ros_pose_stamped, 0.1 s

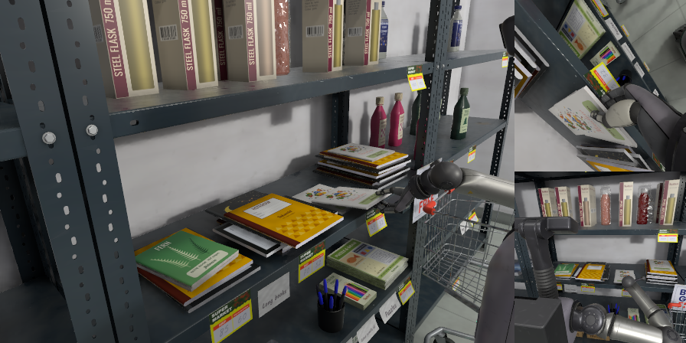R 476 -312 46, 100 0 -1, -1 0 -100, 4, tips 13 39 103, 18 56 105, 4 56 105, -11 56 102. Base. Camera 26 596 459, 68 -65 -32, -70 -71 -5
pose: {position: {x: 0.4757, y: -0.3116, z: 0.0464}, orientation: {x: -0.502, y: 0.500, z: -0.499, w: 0.498}}
gripper: {position: 0.0045}
thumb: {thumb_x: 0.0131, thumb_y: 0.0391, thumb_z: 0.1029}
index: {index_x: 0.0177, index_y: 0.0562, index_z: 0.1045}
middle: {middle_x: 0.0036, middle_y: 0.0563, middle_z: 0.1049}
ring: {ring_x: -0.0105, ring_y: 0.0559, ring_z: 0.1018}
base: {forward: 0.0000, left: 0.0000, turn_left: 0.000}

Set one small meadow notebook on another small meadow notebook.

pose: {position: {x: 0.4758, y: -0.3115, z: 0.0469}, orientation: {x: -0.502, y: 0.500, z: -0.499, w: 0.499}}
gripper: {position: 0.0091}
thumb: {thumb_x: 0.0132, thumb_y: 0.0357, thumb_z: 0.1029}
index: {index_x: 0.0177, index_y: 0.0587, index_z: 0.1046}
middle: {middle_x: 0.0036, middle_y: 0.0589, middle_z: 0.1049}
ring: {ring_x: -0.0105, ring_y: 0.0585, ring_z: 0.1018}
base: {forward: 0.0001, left: -0.0001, turn_left: 0.000}
